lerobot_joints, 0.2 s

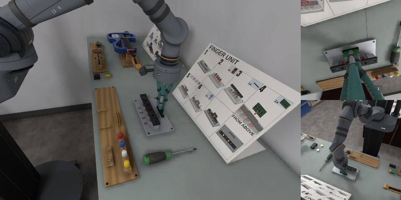R joints 28 -27 54 81 -14 54 -46, 639 -79 56, -1 0 -100, 51 -86 -1, 5. Torso joints 820. Base. Camera 405 -547 493, 29 73 -62, 95 -30 8
{"j1.pos": 27.7, "j2.pos": -26.9, "j3.pos": 53.7, "j4.pos": 80.6, "j5.pos": -14.4, "j6.pos": 54.3, "j7.pos": -45.9, "grip.pos": 4, "t1.pos": 819.9, "forward.pos": 0.0, "left.pos": 0.0, "turn_left.pos": 0.0}

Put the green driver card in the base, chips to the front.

{"j1.pos": 27.7, "j2.pos": -26.9, "j3.pos": 53.9, "j4.pos": 80.5, "j5.pos": -14.3, "j6.pos": 54.0, "j7.pos": -45.8, "grip.pos": 0, "t1.pos": 819.9, "forward.pos": 0.0, "left.pos": 0.1, "turn_left.pos": 0.0}
